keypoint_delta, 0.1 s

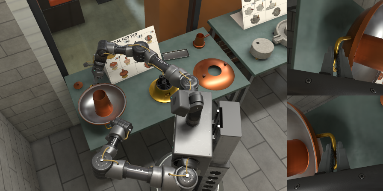R -398 1498 1095, -32 82 -47, -38 34 86, 8. L -257 1495 773, -47 75 47, -30 -64 71, 8. Base. Camera 1623, -4 83 55, 100 4 0

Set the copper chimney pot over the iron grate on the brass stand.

R511469471484502513493497502 L480471460511503502504494512 B500500500
